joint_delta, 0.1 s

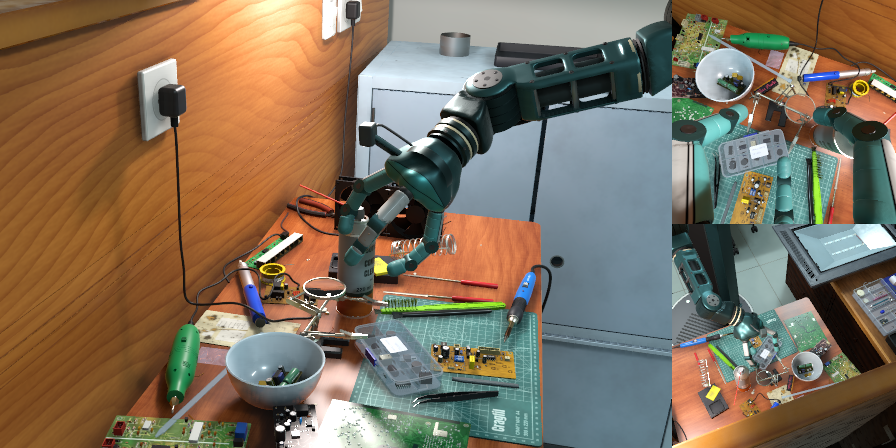R joints -49 21 51 68 -50 55, 356 466 139, 27 50 -82, 61 -75 -25, 81, tips 0 -55 153, 40 23 153, -40 23 153. Torso joints 816. Camera -385 988 563, 77 -49 -40, -53 -85 3

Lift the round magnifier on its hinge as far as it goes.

R493555363605557394481t500508500i489494500m511494500
